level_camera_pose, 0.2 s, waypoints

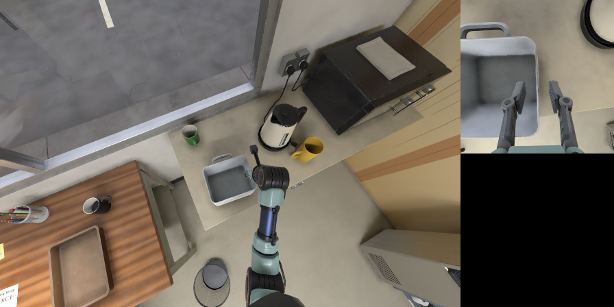R 92 685 186, -13 93 35, 94 1 33, 39. Base. Head -26 69. Camera 1718, 0 93 36, 100 0 0
R523671296487593535594501533039 B500500500 E500500

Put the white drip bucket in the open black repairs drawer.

R522678299487593535595500533038
